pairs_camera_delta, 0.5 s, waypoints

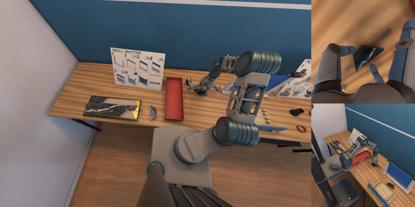R 399 -111 886, 0 46 89, 4 -89 46, 64, tips 0 -42 157, 123 0 139, 0 41 157, -124 0 138. Base. Head 6 63. Camera 1532, 0 -45 -89

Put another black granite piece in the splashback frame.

position x=-1 y=+7 z=+13 rotation rx=+0.1 ry=+0.0 rz=+0.0 grip=-2 thumb thumb_x=+0 thumb_y=+1 thumb_z=+0 index index_x=+0 index_y=+0 index_z=-1 middle middle_x=+0 middle_y=-1 middle_z=+0 ring ring_x=+0 ring_y=+0 ring_z=+0 | base forward=+0 left=+0 turn_left=+0.0 | head pan=-0.1 tilt=-0.1
